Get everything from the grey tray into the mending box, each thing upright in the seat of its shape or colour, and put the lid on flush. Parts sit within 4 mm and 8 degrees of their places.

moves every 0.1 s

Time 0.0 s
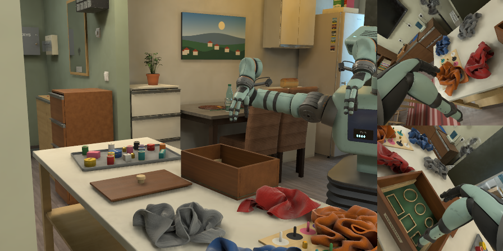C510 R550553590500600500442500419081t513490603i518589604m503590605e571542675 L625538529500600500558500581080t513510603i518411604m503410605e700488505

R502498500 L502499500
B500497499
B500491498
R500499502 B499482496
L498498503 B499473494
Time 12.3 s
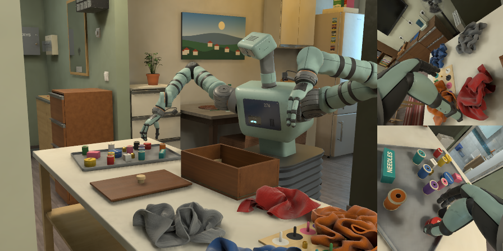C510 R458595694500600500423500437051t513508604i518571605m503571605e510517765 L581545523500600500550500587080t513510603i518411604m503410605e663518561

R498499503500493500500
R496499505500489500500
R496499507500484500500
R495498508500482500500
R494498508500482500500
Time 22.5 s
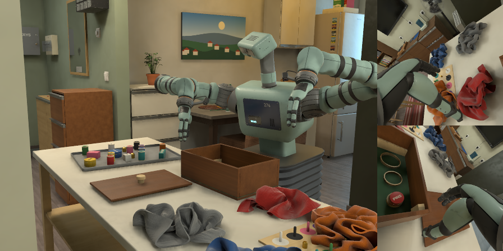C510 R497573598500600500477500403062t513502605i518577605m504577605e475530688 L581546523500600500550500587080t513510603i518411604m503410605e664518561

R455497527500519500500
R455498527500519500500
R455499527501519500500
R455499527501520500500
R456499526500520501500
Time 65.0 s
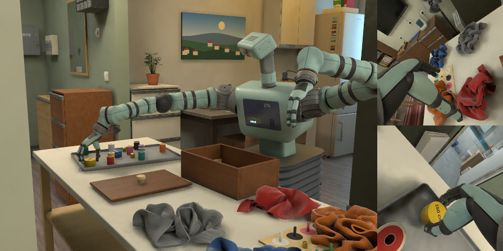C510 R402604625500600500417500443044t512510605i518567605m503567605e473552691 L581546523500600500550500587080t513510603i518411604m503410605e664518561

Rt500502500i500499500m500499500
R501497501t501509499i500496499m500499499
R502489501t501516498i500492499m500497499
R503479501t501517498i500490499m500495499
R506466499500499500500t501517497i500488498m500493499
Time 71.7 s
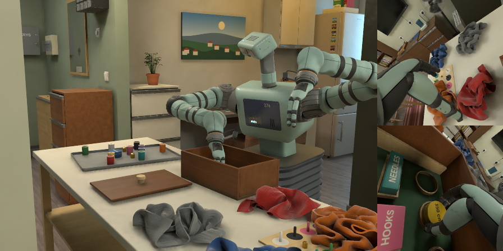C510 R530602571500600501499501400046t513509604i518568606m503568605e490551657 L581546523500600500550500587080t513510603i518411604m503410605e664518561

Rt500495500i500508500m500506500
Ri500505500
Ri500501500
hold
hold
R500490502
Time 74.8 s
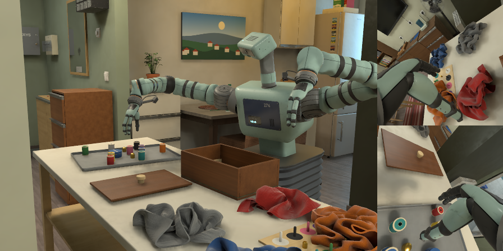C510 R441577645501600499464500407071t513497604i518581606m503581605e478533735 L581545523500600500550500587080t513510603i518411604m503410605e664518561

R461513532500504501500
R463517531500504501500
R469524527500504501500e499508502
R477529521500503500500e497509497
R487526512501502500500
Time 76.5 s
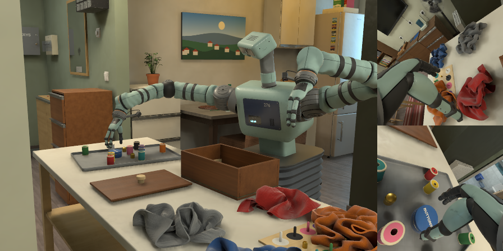C510 R421595661500600500457500410071t513497604i518581606m503581605e478539737 L581545523500600500550500587080t513510603i518411604m503410605e664518561

R502509502
R501514501
R501515500t500503500i500499500m500497500
R501513501t500505500i500496500m500495500
R501508501500501500500t500505500
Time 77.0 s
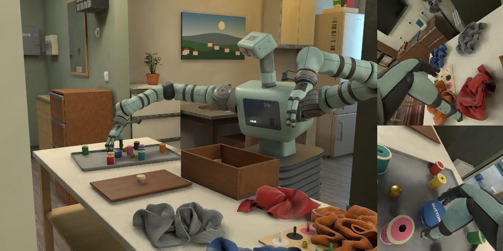C510 R421603662500600500457499410064t513501605i518578606m503577605e478542737 L581546523500600500550500587080t513510603i518411604m503410605e664518561

R501504500t500505500i500497500m500495500
R501500500t500505500i500497500m500495500
Rt500505500i500496500m500495500
Rt500505500m500495500
Rt499500500i500497500m500499500
Ri500496500
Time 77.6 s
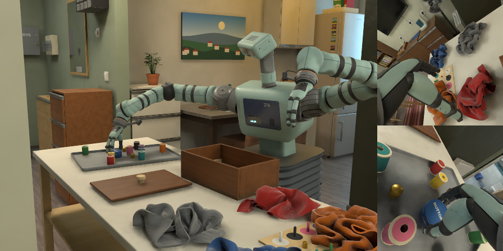C510 R421604662500600500456500410054t513506605i518573606m503572605e478542737 L581545523500600500550500587080t513510603i518411604m503410605e664518561

R501497501
R502489500i500496500
R503478499t500505500i500499500m500498500
R507466496500499500500t501512500i500496500m500496500
R513456491t501518499i499491499m500494499
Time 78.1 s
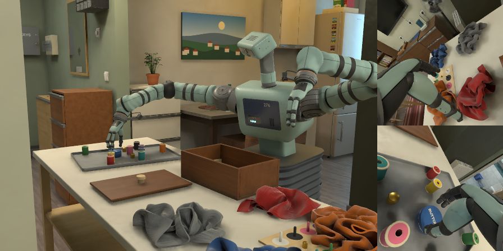C510 R423595661500600500457499410048t513509605i518569606m503571605e479539738 L581545523500600500550500587080t513510603i518411604m503410605e664518561

R520455484500498500500t501517498i499489499m500493499
R527458478500498500500t500499500i500498500m500496500
R533465473500497500500t499499500i500496500m500496500
R537471470500497500500t499500501i501496501m500496501
R539477468500497499500t500503500i500495500m500496500e496494485
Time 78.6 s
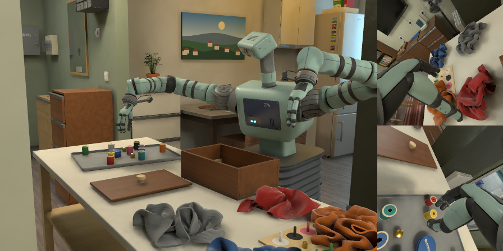C510 R438575648499600500460499408029t513519604i518559605m503563605e479533736 L581546523500600500550500587080t513510603i518411604m503410605e664518561

R540482467500496499500t500503500i500495500m500495500
R541487466500496500500t500504500i500494500m500495500
R542490466500497500500i500494500m500495500
R543492466499497499500t500503500i500494500m500495500
R543494465499496499500t500503500i500494500m500495500
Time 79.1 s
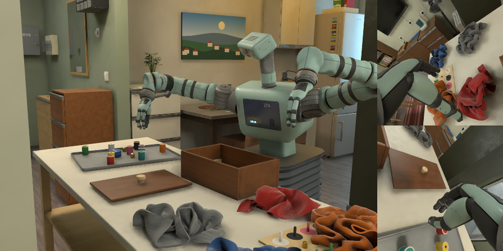C510 R460569628500600500466500406016t513524604i518551606m503555605e475531724 L581545523500600500550500587080t513510603i518411604m503410605e664518561

R542497465500496500500t500504500i500494500m500495500
R542498466500496500500t500504500i500494500m500495500
R543498466499496500500t500504500i500494499m500495500e498499461
R543498465499497500500t500504500m500495500e501496458
R542498465500497500500t500504500m500495500
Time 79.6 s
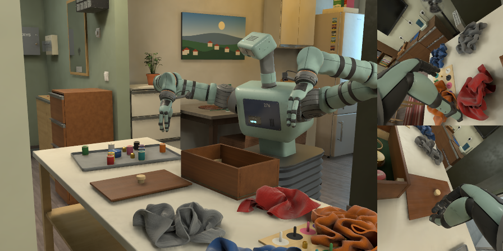C510 R483568608499600500473500404003t513529604i518543605m503548605e473530703 L581546523500600500550500587080t513510603i518411604m503410605e664518561

R542499466500496499500t500504500i500499500m500495500
R542499466499496499500t500505500m500495500
R542498466499496500500t500505500
R542498466499497500500t500503499i500497499m500498499
R542499466499497500500t501510496i499493497m500497498
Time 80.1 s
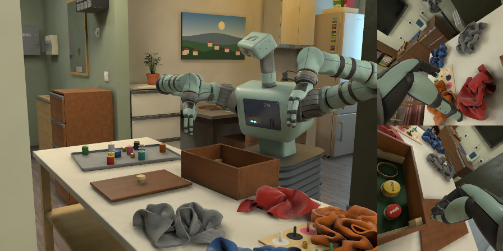C510 R506568588500600501479501402000t513534605i518543606m503542605e479529678 L581546523500600500550500587080t513510603i518411604m503410605e664518561

R542499466499496500500
R542498466499496500500t500504499i500497499m500499500
R542500467499497500500i500497499
R541503467499497500500
R540507467499496500500
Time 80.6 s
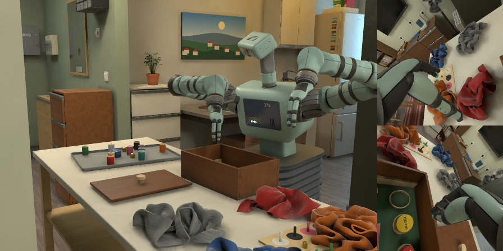C510 R529569568500600501486501401000t512535604i518542605m503541605e494529654 L581546523500600500550500587080t513510603i518411604m503410605e664518561

R538513468499496500500
R531526474
R522538482498499499500
R511545492498499499500
R502546499
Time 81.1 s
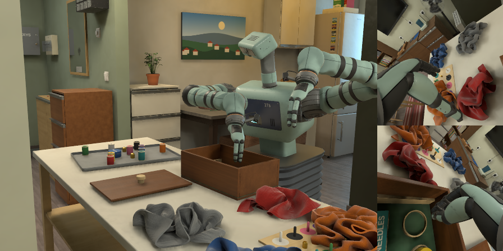C510 R544586555500600501490501401000t512535604i518542605m503541605e507540642 L581546522500600500550500587080t513510603i518411604m503410605e664518561

R499536502
R499523502
R500511502
hold
hold
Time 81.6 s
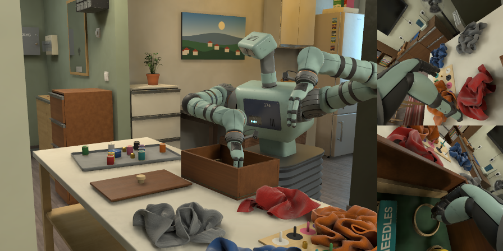C510 R544598555500600500490500401000t512535604i518542605m503541605e507547642 L581546523500600500550500587080t513510603i518411604m503410605e664518561

R500498501
hold
R500497502
R499489503
R496479505
R489470511500501500500e488480508
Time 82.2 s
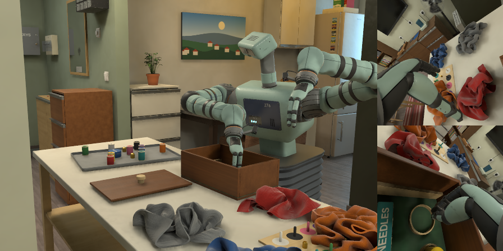C510 R543592556500600500490500401000t512535604i518542605m503541605e506545643 L581546523500600500550500587080t513510603i518411604m503410605e664518561

R480464518500502500500t501503499i500498499
R470467527500503500500t500493501i500507502m500509502
R464473533500504500500t500476502i502525503m499527503
R460481535501504500500t500465500i500533500m500535500
R458487536501504500500t500470499i499526499
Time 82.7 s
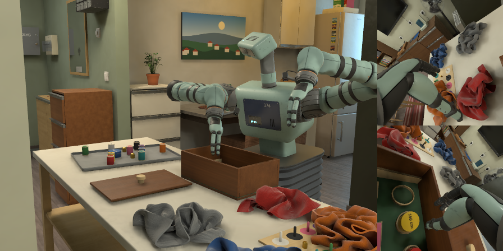C510 R525579571500600499484499401046t512510606i519568608m503569607e491534657 L581546523500600500550500587080t513510603i518411604m503410605e664518561

R458491537501504500500i498518496m501517497
R458494538501504500500
R457497538501505500500
R457498537501505500500i500502500m500502500
R457498537501504500500
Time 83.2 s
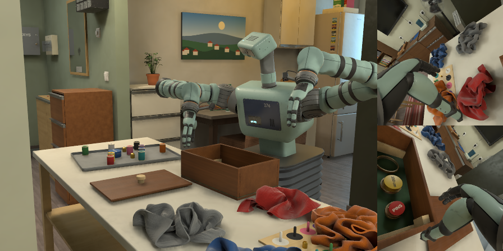C510 R502577591500600499475499403071t512498605i517581605m503581605e477533680 L581546523500600500550500587080t513510603i518411604m503410605e664518561

R457499538501504500500
R457499538501505500500
R457499537501505500500
R458499538501504500500
R458499537500504500500
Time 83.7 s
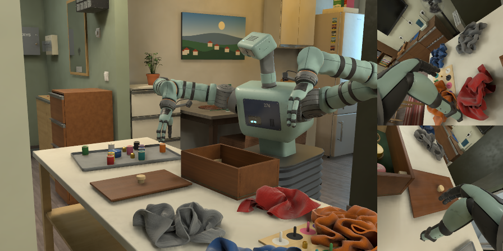C510 R478577612500600500468499405071t512497605i517581606m503581605e472534706 L581546523500600500550500587080t513510603i518411604m503410605e664518561

R458500537500504500500
R458500537501505500500
R458501537501505500500
R458501536500504500500
R459503536500504500500e506496525
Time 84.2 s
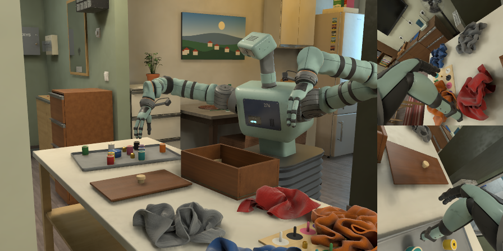C510 R455578632500600499460500408071t512497605i517581606m503581605e475533726 L581546523500600500550500587080t513510603i518411604m503410605e664518561

R459504536500504500500
R459505536500505501500
R459507536500505501500
R460509536501504500500
R461513535501504500500
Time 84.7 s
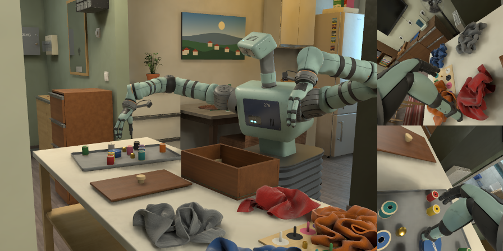C510 R432583652500600500453500412071t512497605i517581606m503581605e479533736 L581545523500600500550500587080t513510603i518411604m503410605e664518561

R464519531500504501500
R470523526500503501500
R481522517500502500500
R492518509
R498510503500501501500
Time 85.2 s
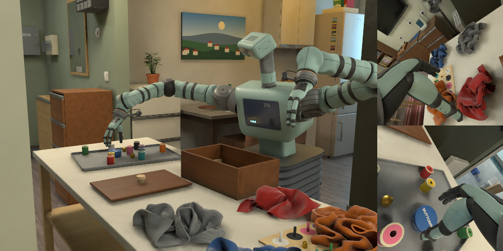C510 R421595662501600500449500414071t512497605i517581606m503581605e479537738 L581545523500600500550500587080t513510603i518411604m503410605e664518561

hold
hold
hold
R501502500501500500500
R502506500
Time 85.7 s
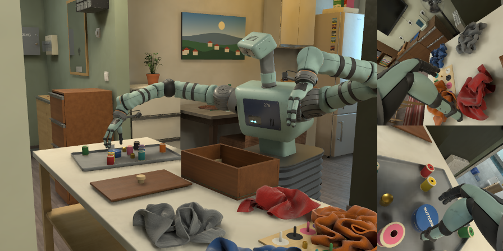C510 R421596662500600500449500414071t512497605i517581606m503581605e479538737 L581545523500600500550500587080t513510603i518411604m503410605e664518561

R502509500
R501512501
R501512501
R501510500t500502500i500498500m500497500
R501508501t500505500i500496500m500495500
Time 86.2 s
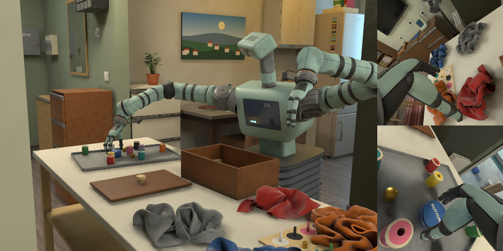C510 R421603662500600500449500414069t512499605i517580606m503580605e478540737 L581545523500600500550500587080t513510603i518411604m503410605e664518561

R501505501i500496500m500495500
Rt500504500i500496500m500495500
Rt500504500i500496500m500495500
Rt500504500i500496500m500495500
Rt500504500i500496500m500495500
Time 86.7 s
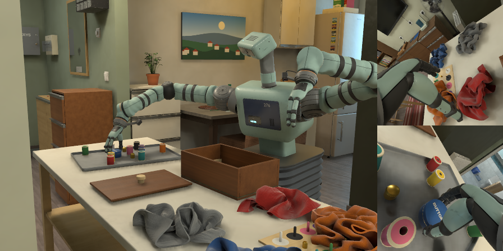C510 R421604662500600500449500414055t512505605i517573605m503572605e478541737 L581545523500600500550500587080t513510603i518411604m503410605e664518561

Rt500504500i500496500m500495500
Rt500499500i500496500m500501500
R501497500t500501500i501500500m500499500
R501489500t500508500i500497500m500497500
R503478499t501517499i500492499m500494499
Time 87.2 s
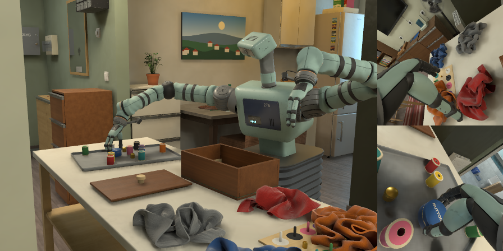C510 R421601662500600500449500414053t513506605i518571605m503571605e478540737 L581546523500600500550500587080t513510603i518411604m503410605e664518561

R507465496t501521498i499488499m500493499e501485501
R513457491500499500500
R520455484500498500500t501520498i499487499m500491499
R527457478500497500500
R533464474500496500500
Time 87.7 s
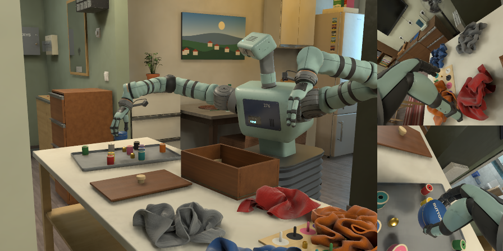C510 R431579654499600500452500412051t513507605i517570605m503570605e480532737 L581545523500600500550500587080t513510603i518411604m503410605e664518561

R537471470500496500500
R540478467500496500500
R541482466500496499500
R542486466500496499500
R542489465499495500500e493498475
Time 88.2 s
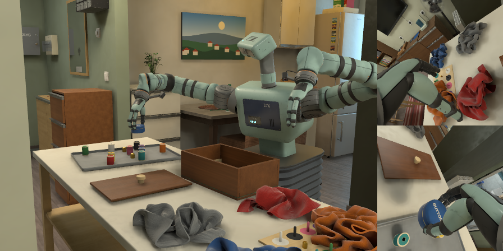C510 R453570634500600501459500409051t513507605i517570605m503570605e477530730 L581546523500600500550500587080t513510603i518411604m503410605e664518561

R543492465499495500500e492498471
R543494465500496499500e493498468
R543497466500496499500
R543497465499495500500
R542498465499495500500
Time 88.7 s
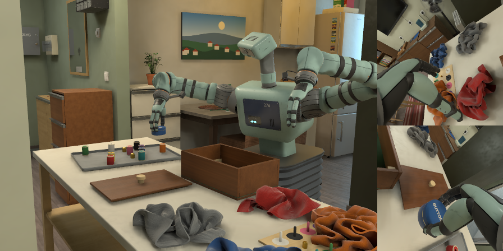C510 R476568614500600500467500406051t513507605i517570605m503570605e474529712 L581546523500600500550500587080t513510603i518411604m503410605e664518561

R543499465500496500500
R543499466500496500500t500521498m501492499
R542498466499496500500
R542498466499495500500
R543498466499495500500
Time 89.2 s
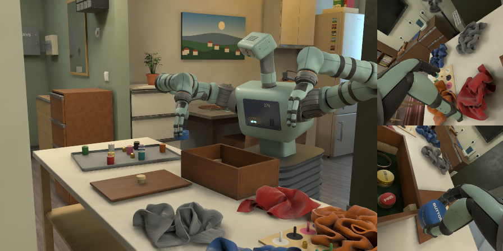C510 R499568594499600501474501403051t512507605i517570605m503570606e476529688 L581546523500600500550500587080t513510603i518411604m503410605e664518561

R543498466499496499500
R542498466499496499500
R542498465499496500500
R542499465499495500500
R542500466499495500500
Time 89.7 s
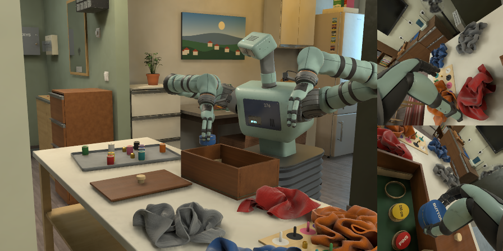C510 R522569574500600501483501402051t512507605i517570605m503570606e487528663 L581546523500600500550500587080t513510603i518411604m503410605e664518561

R542502467499496500500
R541507467499496500500
R538513468498496500500
R531525474498497499500
R522537482499498499500
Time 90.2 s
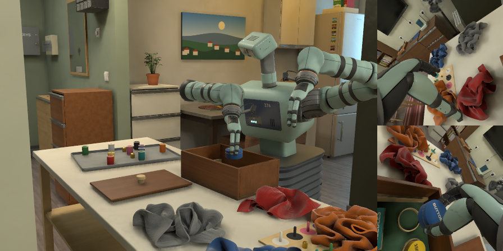C510 R543578556500600501489501401051t512507605i517570605m503570606e505533644 L581546522500600500550500587080t513510603i518411604m503410605e664518561

R511545491e512526489
R502546498
R499537502
R499524503
R499511502
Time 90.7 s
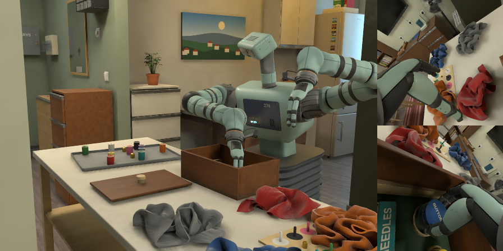C510 R544598555500600500490500401051t512507605i517570605m503570606e508545642 L581546523500600500550500587080t513510603i518411604m503410605e664518561

hold
hold
hold
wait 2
R499498503
hold
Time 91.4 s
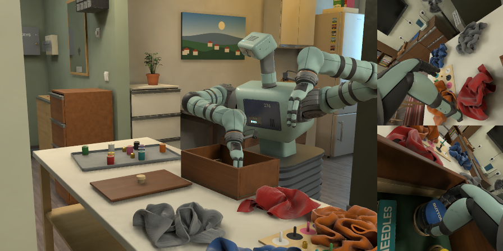C510 R544598555500600500490500401051t512507605i517570605m503570606e507546642 L581546523500600500550500587080t513510603i518411604m503410605e664518561

hold
hold
R500500502
R500502502
R500505501500499501500
R500506501
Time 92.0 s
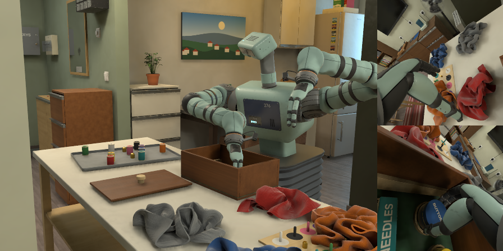C510 R544601555499600500490500400051t512507605i517570605m503570606e507547642 L581546523500600500550500587080t513510603i518411604m503410605e664518561

R500505502499500500500
R500503502
hold
hold
R500500501
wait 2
R500500502
R500501502
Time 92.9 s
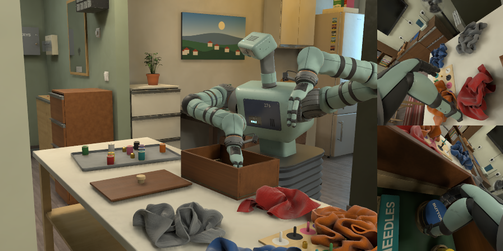C510 R544602555499600499490499400051t512507605i517570605m503570605e507548642 L581546523500600500550500587080t513510603i518411604m503410605e664518561

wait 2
Rt500511499i500494499m501496499
Rt500499500i500499500m500499500
Ri500501500m500501500
Rt500499500i500502500m500502500
Rt500499500i500502500m500502500
Rt500498500i500503500m500503500
Rt500494500i500507500m500507500
